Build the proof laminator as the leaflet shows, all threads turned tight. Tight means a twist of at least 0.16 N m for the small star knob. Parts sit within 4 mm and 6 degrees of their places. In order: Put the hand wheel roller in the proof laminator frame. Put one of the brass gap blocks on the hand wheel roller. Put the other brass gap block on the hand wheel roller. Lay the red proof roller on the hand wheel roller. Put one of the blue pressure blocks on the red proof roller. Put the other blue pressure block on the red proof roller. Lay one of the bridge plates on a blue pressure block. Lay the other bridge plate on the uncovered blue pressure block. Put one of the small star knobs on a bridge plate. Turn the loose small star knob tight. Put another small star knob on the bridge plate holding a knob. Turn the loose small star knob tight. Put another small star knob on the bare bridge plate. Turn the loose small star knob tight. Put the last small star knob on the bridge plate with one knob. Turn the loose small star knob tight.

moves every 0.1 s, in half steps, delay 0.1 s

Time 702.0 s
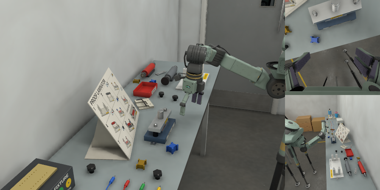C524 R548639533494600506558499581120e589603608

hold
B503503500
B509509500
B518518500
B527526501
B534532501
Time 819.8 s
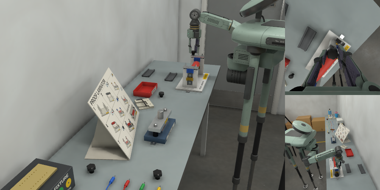C524 R587635749500600500600500503032e667603718

R499500498500618500500e498498501
R499500498500620500500e499504503
R497500499500618500500
R497500499498620501500e496500501
R497500499500622500500e498502501
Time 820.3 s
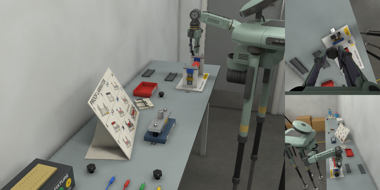C524 R587635749500600500548500412032e667602717

R497500499500620500500e497504503
R496500499498620501500e497504503
R496500499500620500500e498500501
R496500501501620502500e500500500
R496500501501618502500e500498500
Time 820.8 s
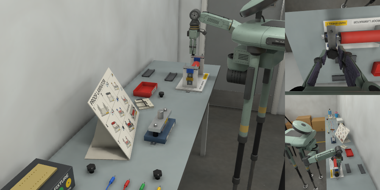C524 R587635749501600500442500419032e667603718

R496500501501622502500e499502503
R496500501501618502500e500500500
R497500503501618502500e500500500
R497500503501618502500e500500500
R499500503500620500500e500500500
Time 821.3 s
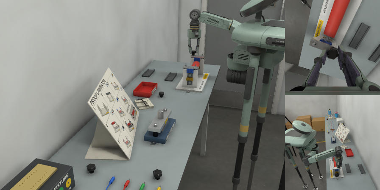C524 R587635748500600499401500517032e667602718

R499500503502622499500e501504502
R499500503502620499500e500502500
R499500503500620500500e498500501
R501500502500618500500e502498499
R501500502502612499500e500500500
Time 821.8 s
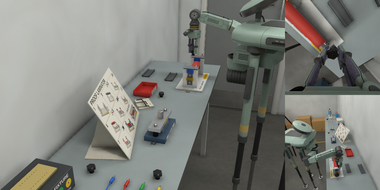C524 R587635749500600500473500596032e667602718

R501500502500570500500
R500500500500526500500
hold
hold
R500500500500454500510
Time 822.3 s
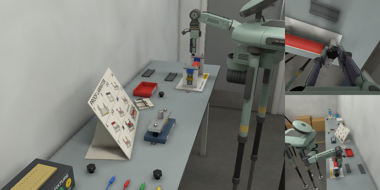C524 R587635749500600500504500600032e667602718

R500500500500408500509
R501500502500388500500e497524514
R501500502500390500500e498508505
R502500499502390499500e500498500
R500500500500388500500e500500500
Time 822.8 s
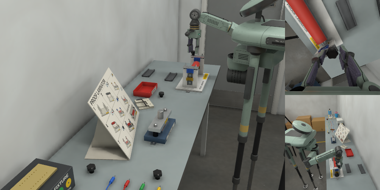C524 R587635749500600500427500568041e666607720

R500500500500390500500e499498498
R500500500500388500500e500502500
R500500500500388500500e500498500
R500500500500390500500e498500501
R500500500500388500500e499496498
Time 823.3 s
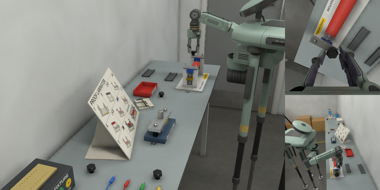C524 R587635749500600500408500461041e666607720

R500500500500390500500e500500500
R500500500500390500500e500500500
R500500500500396500483e500502500
R500500500500436500500
R500500500500476500500
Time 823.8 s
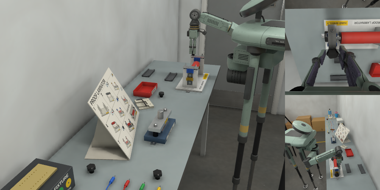C524 R587635749500600500473500404034e666608720

hold
hold
hold
R497500499500508500500
R497500499500548500500e505480490
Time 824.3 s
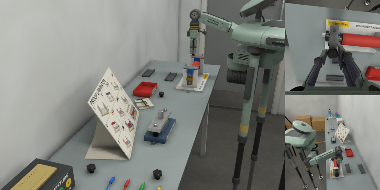C524 R587635749500600500472500404032e666608721

R500500500500590500500
R500500500500612500500
R498500501500612500500e503484490
R497500499500612500500e498500501
R497500499500616500500e500502500
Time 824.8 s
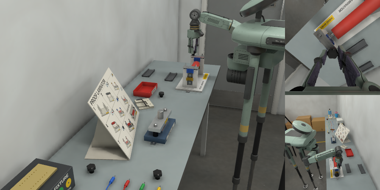C524 R587635749500600500405500468032e667603718

R497500499500612500500e499504503
R498500501500614500500
R498500501500612500500e498498501
R498500501500610500500e499504503
R498500501500596500500e497504503
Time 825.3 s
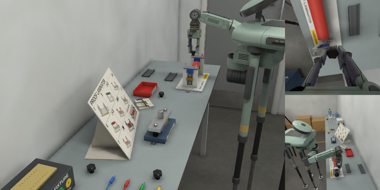C524 R587635749500600500425500566032e667603718

R498500501500580500500e497504503
R498500501500572500500
R498500501500566500500e497494499
R498500501500540500500
R498500501500516500500
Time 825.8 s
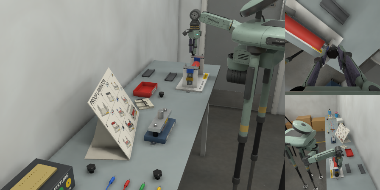C524 R587635749500600500476500597032e667602717

hold
hold
R498500501500460500510
R498500501500426500492
R498500501500442500500
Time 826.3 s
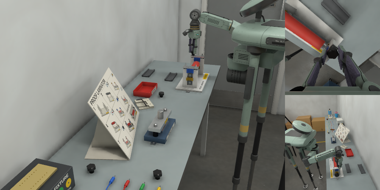C524 R587635749500600500452500588035e666606719

hold
hold
hold
hold
R501500502500502500500
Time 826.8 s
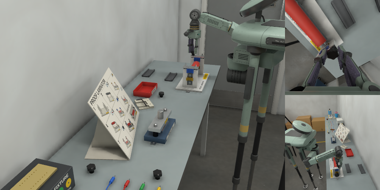C524 R587635748500600500445500583032e666607720

R501500502500520500500
R501500502500538500500e503482490
R501500502500548500500
R501500502500548500500
R501500502499532498500
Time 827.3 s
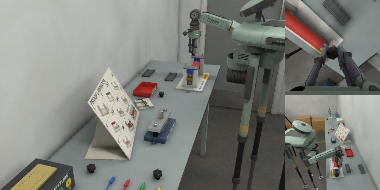C524 R587635749500600500473500596033e667603718

hold
hold
R500500500500504500511
hold
hold
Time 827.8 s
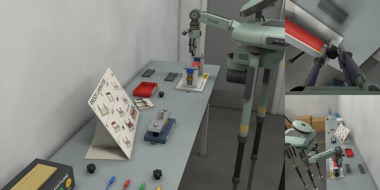C524 R587635749500600500477500597040e667603718

R500500500
R500496500500500500505
R499480498503498501500
R493466492510494505500e501494496
R476472468525486510500e516496490
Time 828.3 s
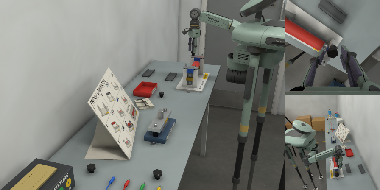C524 R586631748499600503476497597049e667602717

R458486443538474516500
R447498424541462519500e525518497
R443508421536454517500
R443514421529448509500
R442518417522444503500
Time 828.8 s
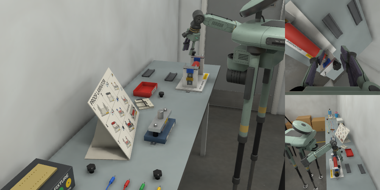C524 R572631729478592531446462575049e670605717

R443518421518442498500
R447518424515440494500e463508520
R449520425514440493500e458506520
R450520429514440491500e452506520
R451522431513442489500e446506520
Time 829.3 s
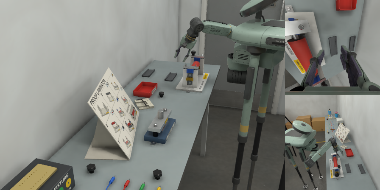C524 R558636708466589530414457529049e659607723

R452524428513440489500e440504518
R453524430514440491500
R453524430514440491500
R452526428511440490500
R452528426510440488500e421502505
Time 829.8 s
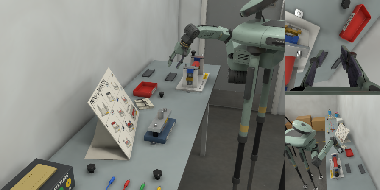C524 R545643688461590520410467471049e641609727

R450532427510442486500e415500501
R448536423508442482500e403500497
R450540422504446477500
R452544422502448470500
R457550429497454463500
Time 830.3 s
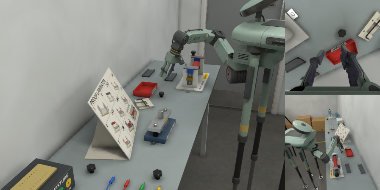C524 R531653668473596507433486427049e613609725

R463552441494462460500
R477544461494474466500
R488536479497486474500
R495520493499494485500
R499506498
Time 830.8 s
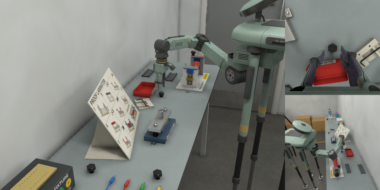C524 R525664658501600500448500414049e592614718

hold
hold
R501518502e505502502
R501536502e504510505
R501540502e500516506
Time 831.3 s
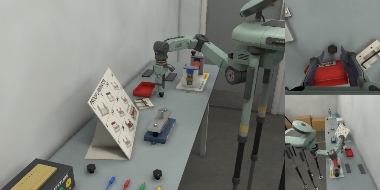C524 R526668658500600500448500414049e592615718

R500534500e500516506
R500522500
hold
hold
R500500500500500500476
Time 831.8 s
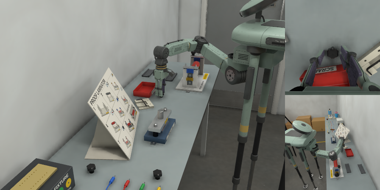C524 R525673658500600500448500414049e592617719

R500500500
hold
hold
hold
hold
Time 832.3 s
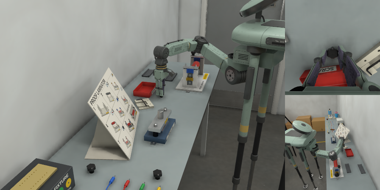C524 R525673658500600500448500414033e592617719

hold
hold
hold
hold
R500480500501498508500
R501458504502494516500
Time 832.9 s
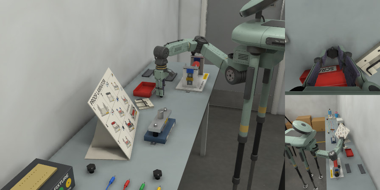C524 R525673658500600500448500414032e593617719

R512432515507484530500
R521414528513474540500e584468525
R535410545518464538500
R547412557524458532500
R556424567530456517500
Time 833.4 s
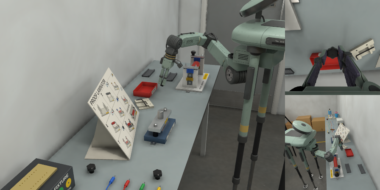C524 R531652666469595507470497405032e615612726

R563432573534452507500e591504516
R563444573535452498500e583508512
R563452573535452491500e571512508
R564458575535452485500e578498499
R563462573534454483500e582488491
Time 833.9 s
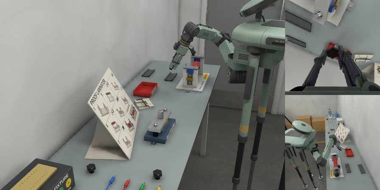C524 R546636683460590518510524403032e633614729

R562466571533454479500e586482485
R564470570532452476500e584480480
R565472574529452474500e586480473
R565472574526454473500e584478467
R565476574523454470500e573482467
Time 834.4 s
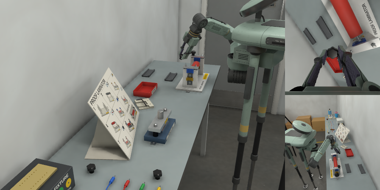C524 R566626705467590529560543432032e662609723

R569480577521454469500e568484464
R572484580515454467500e560490467
R578486584508452463500e552490468
R578492584497454463500e541484468
R578498584485456465500e526486478
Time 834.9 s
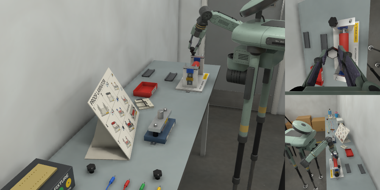C524 R586622727482594529592526471032e677606714

R576512579472462470500e514488486
R563528566465470474500e502488493
R542538544472480482500e494498502
R517540517484490491500e500502500
R503526503e503498497
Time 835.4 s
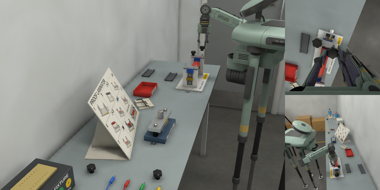C524 R602628743499600501600501496032e678604712

Re501498497
hold
hold
hold
hold
R499506498
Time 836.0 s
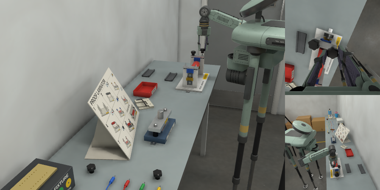C524 R602630743500600500600500496032e679604712

R499512498
R500512500
R498512501
R500514500
R500514500500506500500
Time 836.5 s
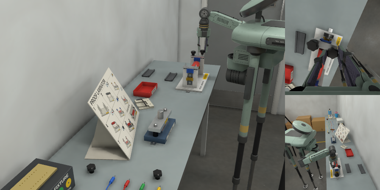C524 R602633743500600500600500496032e679606712

R501508502500548500500
R500504500498592501500e504488492
R500504500498612501500e503496497
R500504500500616500500e502500499
R500504500500614500500e501504502
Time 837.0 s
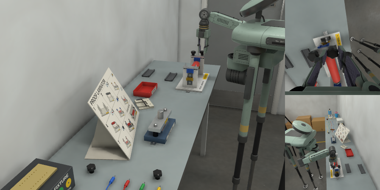C524 R602634743500600500568500427032e680604711

R500504500498614501500e503504501
R500504500500616500500e502502499
R500504500500618500500e502504499
R500504500498614501500e502502499
R499504498500616500500e502500499
